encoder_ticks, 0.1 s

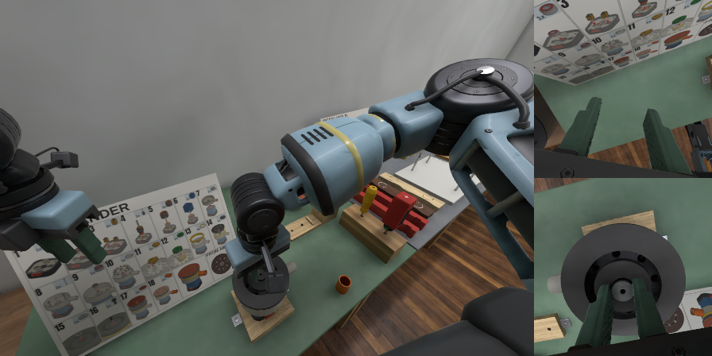R joints 134 22 -115 120 102 -67 76, 370 -67 161, 1 -1 -100, -27 96 -2, 21. L joints 135 50 -99 115 -71 92 46, 422 222 279, -1 0 -100, -32 -95 0, 44. Torso joints 455. Base. Head -16 36. Camera 168 -24 565, 77 -22 -59, -28 -96 0
3572,2293,743,3416,3204,1285,2913,21,3584,2612,921,3358,1236,3100,2568,44,455,0,0,2048,1866,2463

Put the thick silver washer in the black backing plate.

3569,2293,741,3416,3200,1287,2914,0,3584,2612,921,3358,1236,3100,2568,44,455,0,0,2048,1866,2463
